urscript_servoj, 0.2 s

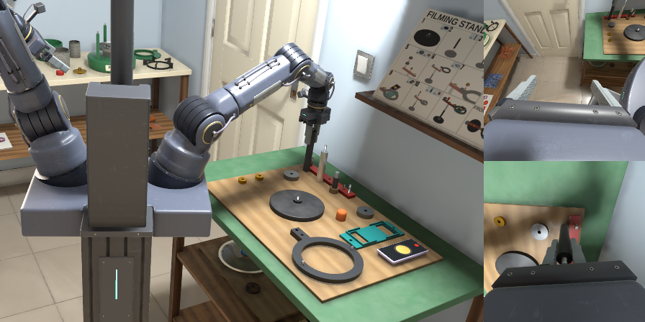R joints 54 50 15 51 -28 67 -68, 445 -648 922, 0 0 -100, 51 -86 0, 24. L joints 7 -14 -8 121 32 54 76, 371 203 1193, 46 -61 -64, -87 -44 -20, 110. Torso joints 586. Base. Camera -1337 -54 1717, 88 -17 -44, -14 -98 10
servoj([0.9374, 0.8790, 0.2651, 0.8864, -0.4868, 1.1682, -1.1898]) # right
rq_move(199) # right
servoj([0.1265, -0.2495, -0.1343, 2.1152, 0.5607, 0.9468, 1.3346]) # left
rq_move(0) # left
set_torso([0.586])
set_base([0.000, 0.000, 0.0000])

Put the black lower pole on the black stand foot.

servoj([0.9431, 0.7988, 0.2807, 0.9411, -0.4823, 1.1999, -1.2438]) # right
rq_move(252) # right
servoj([0.1268, -0.2505, -0.1354, 2.1161, 0.5610, 0.9474, 1.3332]) # left
set_base([0.000, 0.000, 0.0003])
